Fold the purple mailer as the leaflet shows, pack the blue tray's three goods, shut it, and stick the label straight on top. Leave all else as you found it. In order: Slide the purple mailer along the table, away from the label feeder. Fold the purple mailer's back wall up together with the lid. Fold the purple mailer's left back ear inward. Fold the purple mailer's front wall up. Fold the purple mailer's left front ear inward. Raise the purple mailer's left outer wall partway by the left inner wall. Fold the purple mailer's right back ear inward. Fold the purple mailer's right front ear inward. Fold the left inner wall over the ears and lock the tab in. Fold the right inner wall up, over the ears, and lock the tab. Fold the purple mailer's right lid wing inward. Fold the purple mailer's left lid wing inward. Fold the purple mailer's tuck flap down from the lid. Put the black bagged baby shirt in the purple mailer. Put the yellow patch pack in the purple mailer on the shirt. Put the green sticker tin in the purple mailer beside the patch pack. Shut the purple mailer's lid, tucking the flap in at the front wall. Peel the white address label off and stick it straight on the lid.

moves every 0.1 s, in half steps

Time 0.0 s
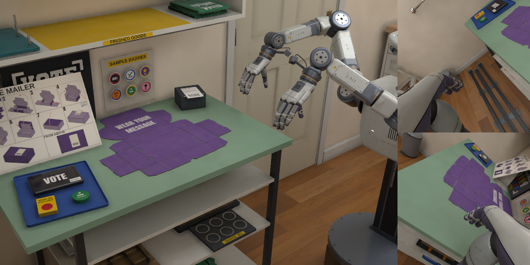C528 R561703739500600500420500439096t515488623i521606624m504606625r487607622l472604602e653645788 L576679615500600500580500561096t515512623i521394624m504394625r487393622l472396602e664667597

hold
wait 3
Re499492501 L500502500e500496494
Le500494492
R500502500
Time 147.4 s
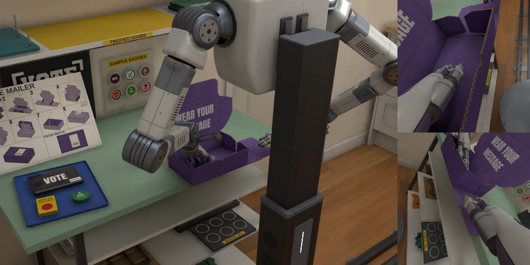C528 R583733651484599506401484501027t556604574i526643596m505648607r482645597l460623585e659632616 L502733609509597478481480404032t555396574i526357596m505342597r482353596l460377585e466657522

R546518412514506529500m499505495 Lm497512513
R539522413513506528500 Lm497511512r500504504
R522518441508504518500 L498518490
Lm497512513
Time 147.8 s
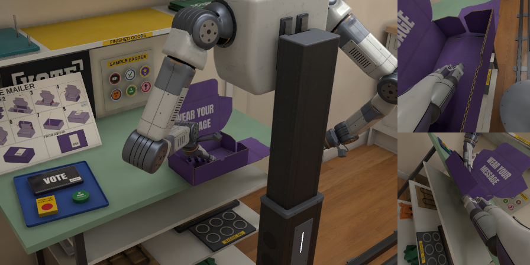C528 R590736634466593515406465503029t556604574i526643596m504653602r482645597l460623585e649635587 L502733609509597478481480404032t555396574i526357596m505343597r482354596l460377585e466657523

R499502501 Lr501505506
Lr501506506
Lm498513514r501506506
R499500501500500500500 Lm498513514r501506506
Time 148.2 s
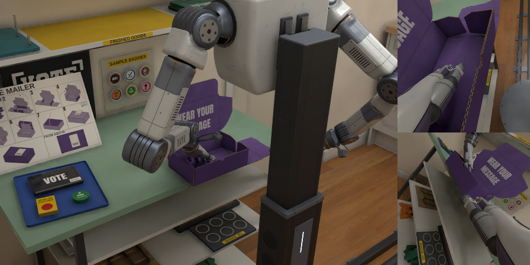C528 R590736635466593515406466503029t556604574i526643596m504653602r482645597l460623585e648635587 L502733609509597478481480404031t555396574i526357596m505344598r482355597l460377585e466657523

R499508501 Lm498514515
R499542507508506500500 Lr501506507
R500578511513512498500 Lm497515516
R498602509510510498500 Lm497516516
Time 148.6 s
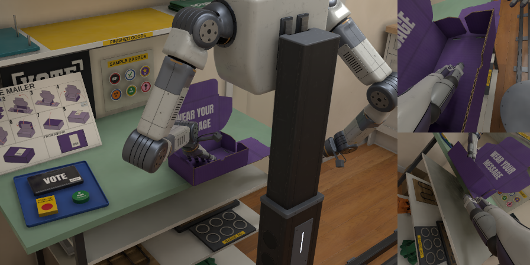C528 R591747636467592522406466505029t556604574i526643596m504653602r482645597l460623585e642641586 L502733609509597479481481404031t555396574i526357596m505344599r482356598l460377585e466657523

R495598509 Lm497517516
R485562519500502500500 Lr502505505
R479524532 Lm497517517
R473502538 Lm497517516
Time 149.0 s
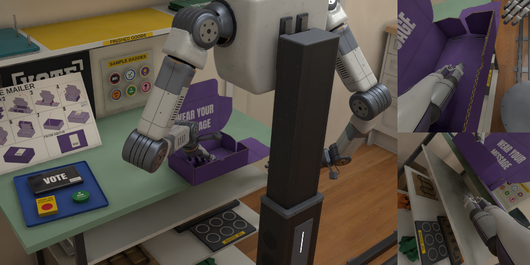C528 R587757641467592523406465506029t556604574i526643596m504653602r482645597l460623585e632651591 L502733610509597479481481404031t555396574i526357596m505345600r482356599l460377585e466657523

R473492538 Lm497517516
R481468526e523486505 Lm497518517
R491444513500498500500e542466490 Lr501503504
R492436512499494499500 Lm497518517
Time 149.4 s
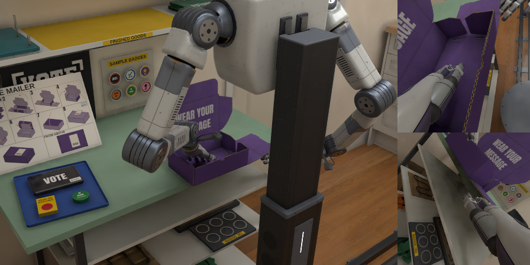C528 R584752645468592523406466506029t556604574i526643596m504653602r482645597l460623585e636649592 L502733610509597479481481404030t555396574i526357596m505345601r483357599l460377585e466657523

R487440523499488499500 Lm497519517r501503503
R476452543496480496500 Lr501503503
R470460557493472496500m499500500
R467460554490466496500 Lm498520517r501502502
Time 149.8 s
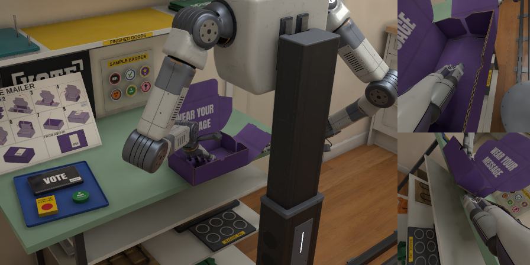C528 R580742652468593516405468494029t556604574i527642597m504652603r482645597l460623585e645645602 L502733610509597479481481404030t555396574i526357596m504346601r482356599l460377585e466657523

R471458541489464498500i500501499m500501499e534486605
R470456532489462498500i500502499e526486602 Lm497520517r501501501
R474460528490466499500m500501500e514488591 Lm497520518
R482474519493478499500m500501499
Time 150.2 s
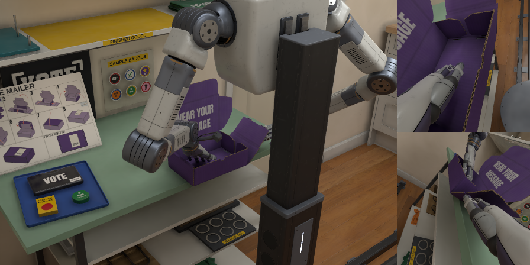C528 R574733659468595500409469471029t556604574i527643597m504652604r482645597l460623585e651642622 L502733610509597479481481404030t555396574i526357596m504346600r482356599l460377585e466657523

Ri500501499m500502498 Lr501501501
Ri501500500m500504495 Lr501500501
R499500499i500499500m500503497
Ri500500499m500503497 Lm498521519r501500500
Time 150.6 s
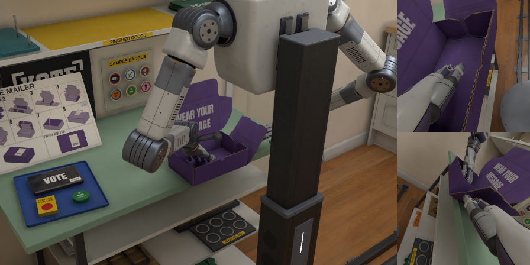C528 R574732659468595498410469470029t556604574i527642598m504652604r482645597l460623585e651642625 L502733609509597479481481404030t555396574i526357596m504345600r483355598l460377585e466657523

Rm500502497 Lm498522520
R493496502499496501500i500501499m500504495 Lr501501501
R478484507496486502500m500503496 Lr501499499
R465472511494476500500
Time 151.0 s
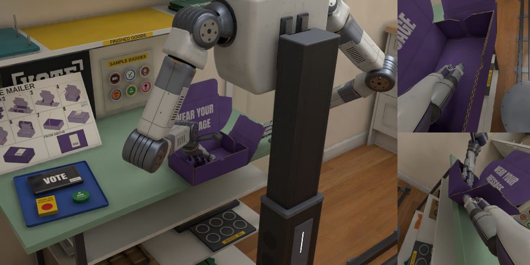C528 R571730660468595495412468465029t556604574i527644597m504652604r482645597l460623585e650642627 L502733610509597479481481404030t555396574i526357596m504346601r483356599l460377585e466657523

R460468514492470500500m500503495 Lr500499498
R458470513490470499500 Lr500500498
R457470512490470499500m500504494
R464474510492476500500m500504493 Lr500499497
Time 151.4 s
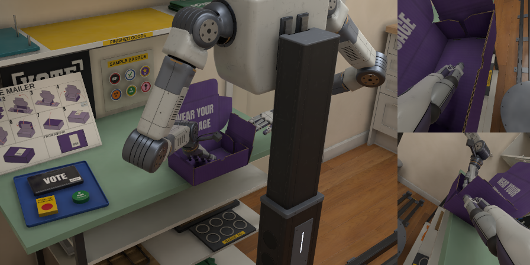C528 R564725661471594484419467451029t556604574i527643597m505652605r482645597l460623585e646643640 L502733610509597479481481404030t555396574i526357596m504346601r483356599l460377585e466657523

R480486507494486500500m500504493 Lr500499497
R493496502m500504492 Lr499499496
R499500499500500500500m500504492 Lr499498495
Rm500504492 Lm498522518r499498495
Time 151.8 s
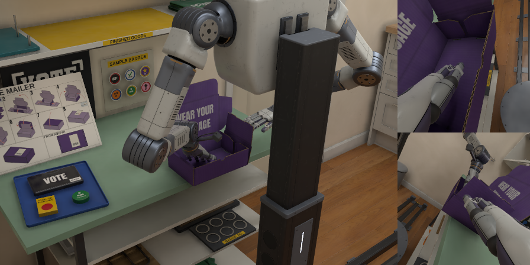C528 R562723662472594480423465447030t556604574i527643597m504654599r482645597l460623585e644644643 L503733610509597479481481404030t555396574i526357596m504346601r482355596l460377585e466657523

R499500501m500499502 Lr500499498
Rt507496503i499497504 Lm498522519r500500501
Rt521473517i498488513m500491511r501496505l500499501 Lm498523519r500500502
Rt517443535i496474522m499472520r503489511l503496505 Lr500501503
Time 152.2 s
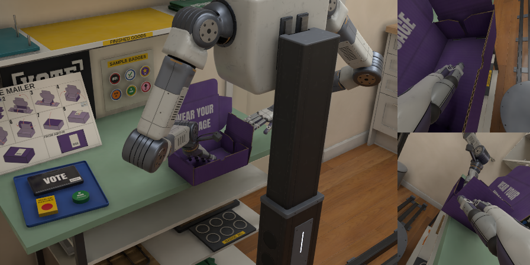C528 R562723662471594480423465447038t570590584i525637605m505649606r482643600l460622586e644644643 L503733610509597479481481404030t555396574i526357596m504346601r482354595l460377585e466657523

Rt489418545i496471521m499462521r504475519l506491510 Lm498523520
Rt443409533i497480513m500465515r504470519l510485514 Lm498523520
Rt447437517i498485507m500478506l508488510
Rt461465501m500489502r502484506l505494505 Lm498524520
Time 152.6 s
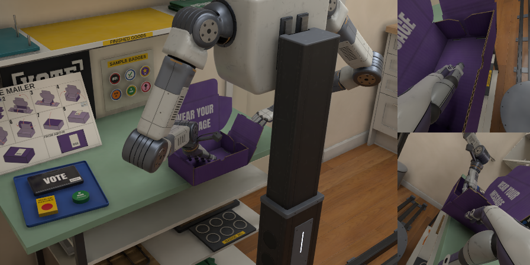C528 R562723662471594480423465447096t525496625i521607624m504608625r487612620l470607600e644644643 L503733610509597479481481404030t555396574i526357596m504346601r482355597l460377585e466657523

Rt487487497m500494501r501493502l502495503
Rt493502500i500497501m500494500r500493501l501496503
R496500502496500504500t496512501i500488501m500488500r500488500l502489506
R492500500492500512500m500489500r500488500l501491505 Lm498524520
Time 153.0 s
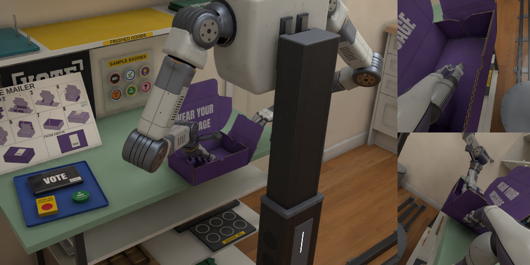C528 R562723662470593480423464447091t516494625i521600626m504600625r487602622l472602604e644644643 L503733610509597479481481404030t555396574i526357596m504346601r482355597l460377585e466657523

R489500500488500516500t499511500i500490500m500488500r500489500l501493504
R487500502487500518500t500509499i500492499m500488500r500488500l500490503 Lm498525521
R487500502488498516500t500510500i500491500m500488500r500488500l500490503
R489502500489498517500t500511500i500490500m500489500r500488500l500490502
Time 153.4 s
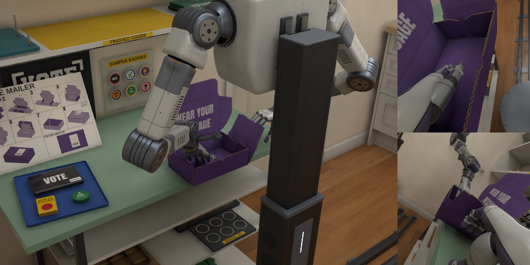C528 R559722662460587472428451451062t515508624i521586626m504584626r488586622l472589609e640648642 L503733610509597479481481404030t555396574i526357596m504346601r482355597l460377585e466657523

R489502500489500517500t500504500i500495500m500495500r500495500l500493500
R489502500487500518500t500502500i500497500m500496500r500495500l500496500
R487500502488498516500t500502500i500496500l500496500
R489502500488498516500t500503500l500498500
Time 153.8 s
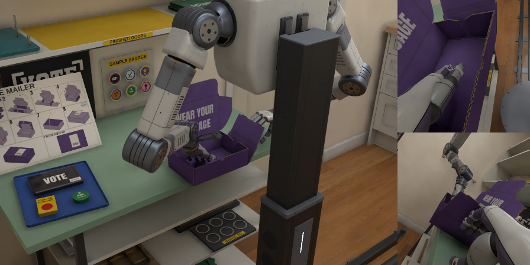C528 R556722661449578464436437455049t515514625i521579626m504577626r488578622l472581609e634652642 L503733610509597479481481404030t555396574i526357596m504346601r482355597l460377585e466657523

R489502500488500516500i500498500m500499500
R489502500487500518500t500509499i500495499m500498499
R489502500489500517500t500501500i500500499m500501500
R487502499489498517500 Lm499525521
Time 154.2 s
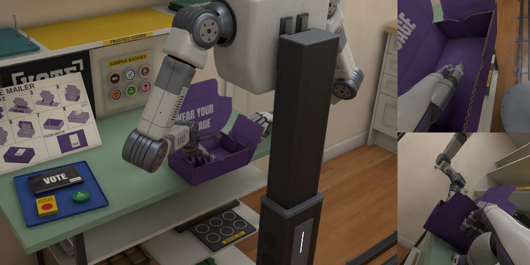C528 R554722661440569458444427460041t515520624i521575625m504576625r488578622l472580609e628656642 L503733610509597479481481404030t555396574i526357596m504346601r482355597l460377585e466657523

R478486491488498516500i500502500
R465466482488500516500 Lm499526521
R461454472491500513500
R459452468491500510500e510502480
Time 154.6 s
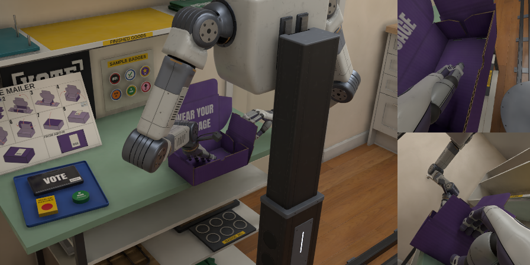C528 R549716657434558453453419466045t515517625i521577625m504577625r488578622l472580609e625658640 L502733610509597479481481404030t555396574i526357596m505347602r482355598l460377585e466657523

R459456471492500509500m499502500e509500484
R458462472493500507500
R458480472 Lm498526521
R461498472
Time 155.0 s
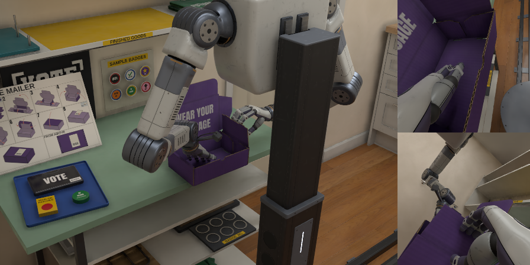C528 R539708651431553451457415470046t515517625i521576625m503578625r488578622l472580609e626659637 L502733610509597479481481404030t555396574i526357596m505347602r482355598l460377585e466657523

R464516475504500496500i500501501m501499500
R468524479509500490500
R474524484515500481500
R480520487517500472500i500499500 Lm498525520
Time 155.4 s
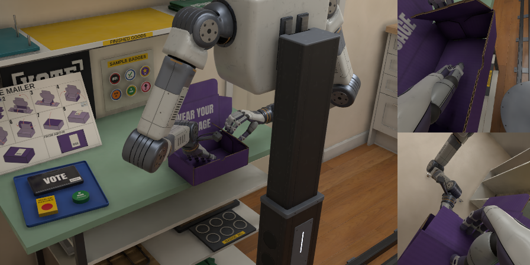C528 R534712647435560454451420465047t515517625i521579626m504578625r488578622l472580609e624660635 L503733610509597479481481404030t555396574i526357596m504347602r482355598l460377585e466657523

R484514491523502466500
R488510492523502466500
R491506495517500478500
R494504497507500490500m499498500
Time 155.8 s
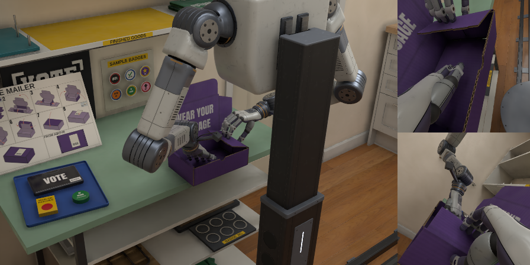C528 R532715646449578464436438454047t515516625i521578626m504579625r488578622l472580609e629657636 L503733610509597479481481404030t555396574i526357596m504347602r482355598l460377585e466657523

Rm499497500
hold
R499502501500500500500
R497504500504500496500m500498500
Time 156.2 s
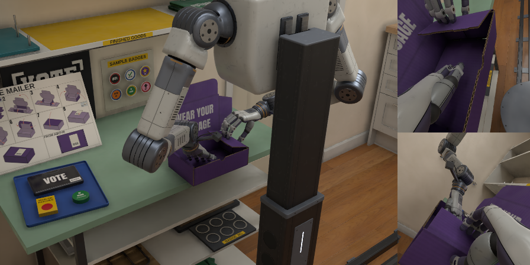C528 R532715645450579465436438454047t515516625i521578626m504578625r488578622l472580609e629657636 L503733610509597479481481404030t555396574i526357596m504347602r482355598l460377585e466657523

R493508499511500483500
R490512496516500474500e512488525
R488512495520500469500t500502499
R488514495521500471500
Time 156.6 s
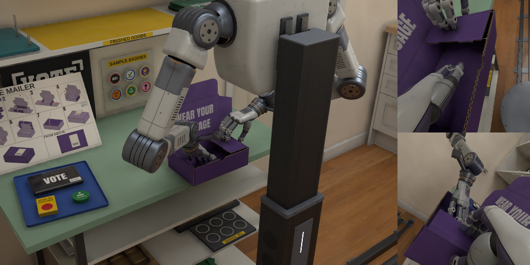C528 R532717645462589473428454449046t515516624i521578626m504577625r488578622l472580609e632655640 L503733610509597479481481404030t555396574i526357596m504347602r482355598l460377585e466657523

R488514495521500471500
R490514496521500471500
R491516495520500469500m501500500
R491518495520500469500
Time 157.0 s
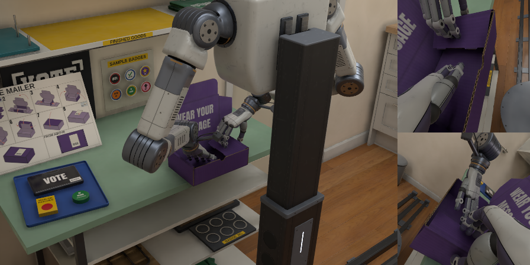C528 R531720644481597487420477444046t515516624i521578626m504576625r488578622l472580609e630654645 L503733610509597479481481404030t555396574i526357596m504347602r482355598l460377585e466657523

R491520495520500469500m501501500
R493524496521500471500t501502501
R494534497519500474500
R496536499513500480500m499500501 Lm499524519
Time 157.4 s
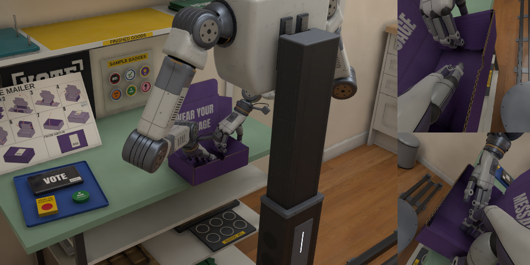C528 R530724644501600501418501442047t515515625i521578626m505577625r488578622l472580609e625657645 L503733610509597479481481404030t555396574i526357596m504347602r482355598l460377585e466657523

R497524500
hold
Ri500499499
R499502501t500503499m500499500
Rt500506499i500497499m500498499r500496500l500496500
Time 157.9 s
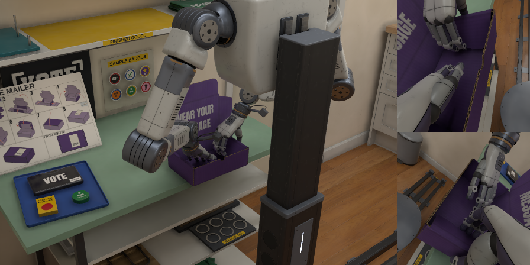C528 R530727644505600504419507442047t515515625i521578625m504578626r488578622l472580609e622658645 L502733610509597479481481404030t555396574i526357596m505347602r482355598l460377585e466657523

R500502503501500499500t501519497i500490499m500494499r500494500l500494500 Lm498524520
R502504504t502533491i499483497m500491497
R502502504503500497500t503539488i499480496m500488497r500494499
R499502501t503535488m500493498r500495499
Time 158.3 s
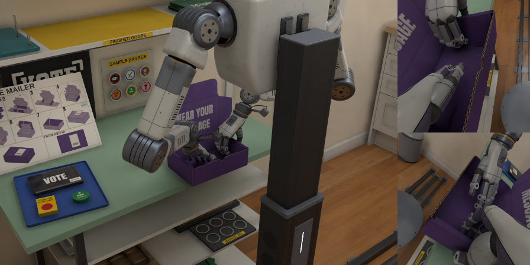C528 R532728645507600505419509443026t516527623i520566624m504569623r488572622l472574609e623658645 L502733610509597479481481404030t555396574i526357596m503347602r482355598l460377585e466657522

R496500499501500499500t503532488i500486497m500492499r500495499l500494500
R494502500500500497500i500485496m500493499r500496499l500493500 Lm501523519
R494502500500500497500t502531487i500483495m501492498r500497500l500493500
R497504503503500497500r500497500 Lm501523519
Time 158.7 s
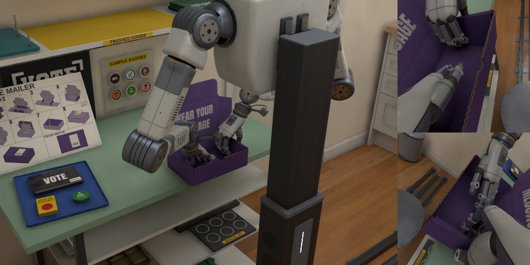C528 R532728645509599506419511443021t516529623i521564624m504566623r488566621l472567609e623658645 L502733610509598480481482404030t555396574i526357596m503347602r482355598l460377585e466657522

R500506503503500497500 Lm501523519
R500506503i499485495r500497500
R502506504501500496500m500493498
R503508506
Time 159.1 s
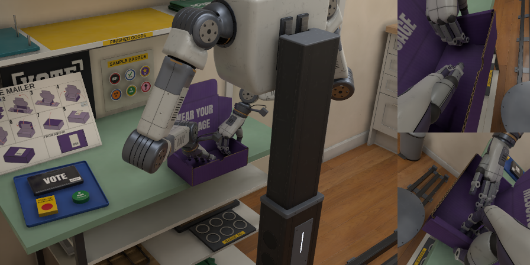C528 R532728646510599507419512443020t516531623i521564624m504566623r487565621l472566609e622658645 L502733610509598480481482404030t555396574i526357596m504347602r482355598l460377585e466657522

R505508507496500504500r500496499 Lm501522519
R507508510488500516500
R509508511481500523500
R507506510481500526500t501528488m500493498r501495499
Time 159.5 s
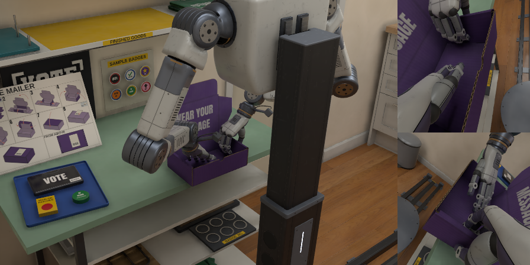C528 R533728646498600498419497442013t516536621i520563624m504564623r487564621l472566609e626656646 L502733609509597480481481404030t555396574i526357596m504347602r482355598l460377585e466657522

R505506507480500528500t501527489i500482494m500490497l500497500
R503506506480502528500t501524490m500490497r501494498
R502504504480502528500i500484495m500491497r500495498l500496500
R499504504480500528500i499486495r500495499 Lm501522518
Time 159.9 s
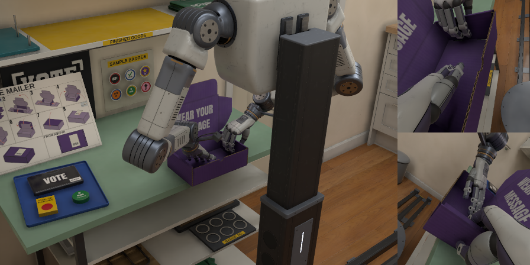C528 R534728647480597485421475444004t516541620i522559624m504560623r488561620l472563609e630654646 L502733609509598480481482403030t555396574i526357596m504347602r482355598l460377585e466657522

R500504506480500528500m501492497l501497499
R502504504480502528500t501520492 Lm501522518
R500504506485502522500r501494498
Rl501497500
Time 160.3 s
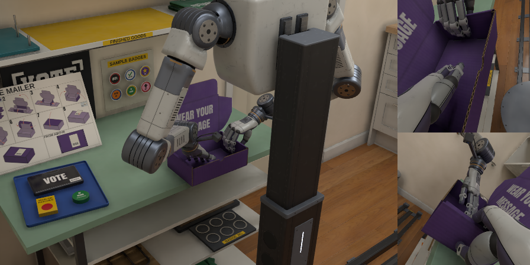C528 R534728647468591475426459446004t516539621i521558624m505558623r488559621l472566609e628655644 L502733609509597480481482404030t555396574i526357596m505347602r482355598l460377585e466657522

R497504503503504497500
R496506502512504484500
R494508500519504477500
R491510498521504471500
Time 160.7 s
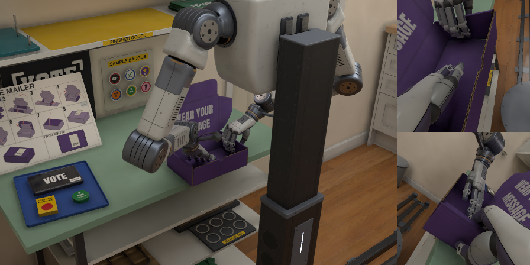C528 R534728647480597486422476443004t516541621i521559624m505559623r488560621l473563609e629654647 L502733610509597480481481404030t555396574i526357596m504347602r482355598l460377585e466657522

R491512498523504469500t500519492m500492496r500493497l500498500
R491514498523502466500e480510504
R491516498523502466500
R491518498524502465500t503525487m500496499r500498500l500498500
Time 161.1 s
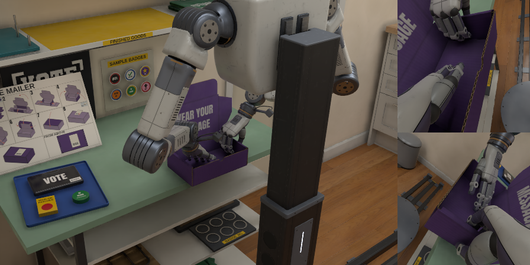C528 R534729647500600500419500442004t516539622i521557623m505558622r488558620l473562609e626655649 L502733609509597480481481404030t555396574i526357596m504347602r482355598l460377585e466657522

R493522499524502465500
R494524500524500465500 Lm502521518
R496522502517500475500
hold
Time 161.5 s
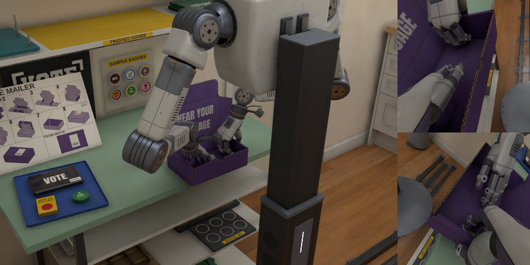C528 R533729647521597515421525444004t517537622i521556622m505557622r488558620l473560609e619659648 L502733609509597480481481404030t555396574i526357596m504347602r482355598l460377585e466657522

hold
R502516504
hold
R497502503500500500500
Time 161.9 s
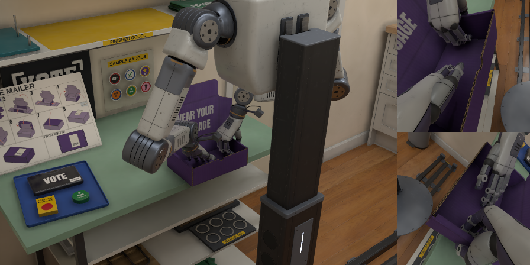C528 R533729647521596516421527444005t516537622i521556622m505557622r488558620l473560609e618659647 L502733609509597480482481403030t555396574i526357596m504347602r482355598l460377585e466657522

hold
Rt503528486r500498499l500499500
Rt503530485i499486495m500494498r500497499
hold
R499500501
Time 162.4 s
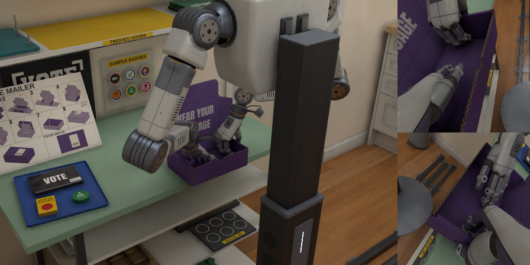C528 R533729647521596516421526444005t516537622i520556623m505557623r488557620l473559609e619659647 L502733609509597479482481404030t555396574i526357596m505347602r482355598l460377585e466657522

Rl500499500
hold
Lm500521518
R499500501500500500500
Ri500485494l500499500
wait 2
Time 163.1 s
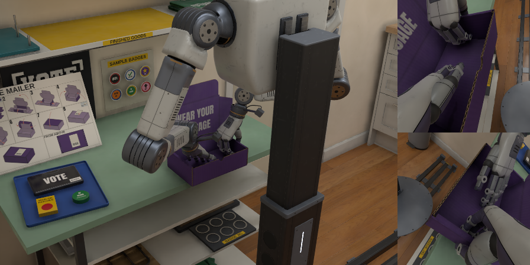C528 R533729647521597515421526444005t517537622i522556624m505558623r487557621l473558609e619659648 L502733609509597479481481404030t555396574i526357596m505347602r482355598l460377585e466657522

Rt502522491i498489496m500495498r500498500
Rt500507498i499497499m500499500r500499500
Rt500499500i500501500m500501500r500501500l500502500
Rt500497499i501504500m500504500r500504500l500504500
Rt500494499i500506500m500506500r500507500l500508500
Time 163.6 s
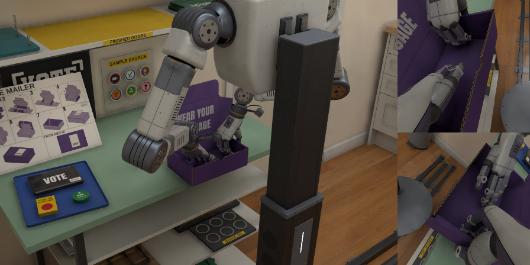C528 R533729646521597515421526444011t516534623i522559624m505560623r487560621l473560609e619659647 L502733609509597479481481404030t555396574i526357596m505347602r482355598l460377585e466657522

Rt499488501i500513501m500511501r500511500l499513500
Rt499488501r500510500l499512500
Rt499493501i500507501m499506501
Rt500498501r500503501
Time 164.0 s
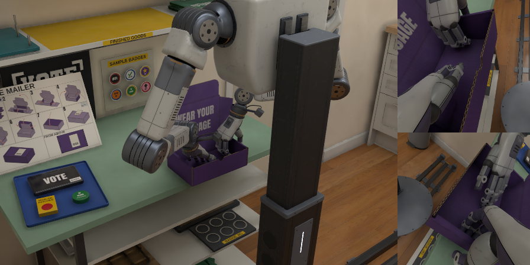C528 R533729646521596516421526444033t515523624i522571625m504570625r487571621l473573609e619659647 L502733609509597479481481404030t555396574i526357596m505347602r482355598l460377585e466657522

Rt500500501
R499502501499500501500
R500502503495502506500
R503494503491502513500
R503466503485502519500
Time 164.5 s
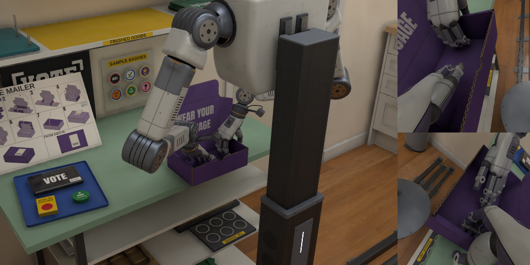C528 R533729647519597513420523444033t515523624i522571625m504570625r487571622l473573609e621658648 L502733609509597480481481404030t555396574i526357596m505347602r482355598l460377585e466657522

R501436501484500521500
R503422506484500521500
R509420508488504516500
R526420522496512504500
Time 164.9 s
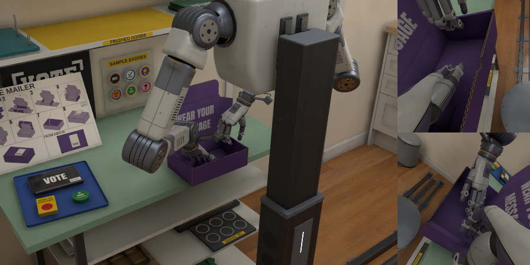C528 R534714647503600502418504443033t515523624i522571625m504570625r487571622l473573609e629652652 L502733609509597480481481404030t555396574i526357596m504347602r482355598l460377585e466657522

R539426528503516494500
R532456521503512494500 Lm500521519
hold
R500500503
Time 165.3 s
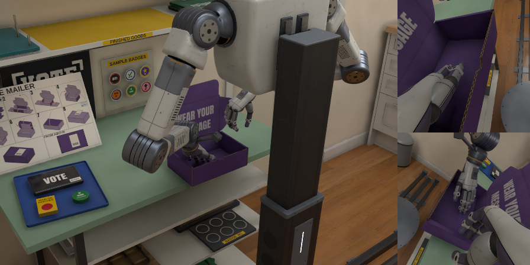C528 R540704650506600503414506450033t515523624i522571625m504570625r487571622l473573609e636646654 L502733609509597480481481404030t555396574i526357596m504346602r482355598l460377585e466657522

Lm500520518
hold
Lm500519517
hold
R499504504
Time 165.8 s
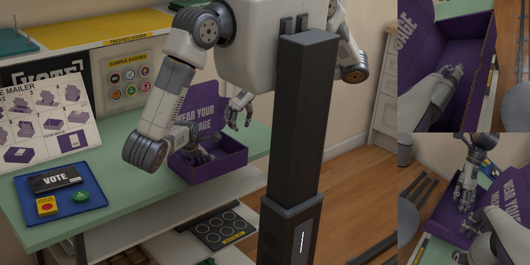C528 R539704650506600503414507450033t515523624i522571625m504570625r487571622l473573609e636646654 L502733609509597480481481404030t555396574i526357596m504346602r482355598l460377585e466657522

Lm500520517
hold
Lm500521518
Lm500521518
Rm500501501
Rt506502500i500506501m500502501
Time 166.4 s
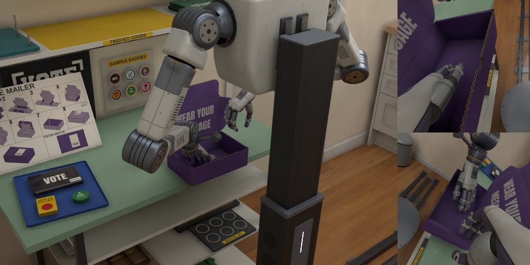C528 R539704651506600503414507450033t515523624i522571625m504571625r487571622l473573609e636646654 L502733609509597479481481404030t555396574i526357596m504346602r482355598l460377585e466657522

Rt531517497i501523500m500514504r500507501l500501500
Rt549538483i503549490m500540502r499523502l496512499 Lm501521518
Rt545555467i504558479m500568486r496554491l492525495
Rt517562456i504544477m501564475r496557482l490538484
